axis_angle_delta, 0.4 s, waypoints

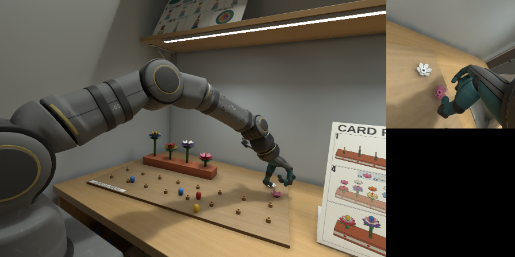R 638 -249 45, 0 0 -100, 64 -77 0, 24, tips 13 14 90, 13 64 92, 5 36 62. Base. Camera -11 -340 314, 83 54 -16, 55 -83 5

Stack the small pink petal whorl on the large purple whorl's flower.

position: 0.2 0.1 -3.0; rotation: -0.01 -0.01 -1.00 2.3; gripper: 2.4; thumb: 0.0 0.0 0.0; index: 0.0 0.0 0.0; middle: 0.0 0.0 0.0
base: 0.0 0.0 0.0
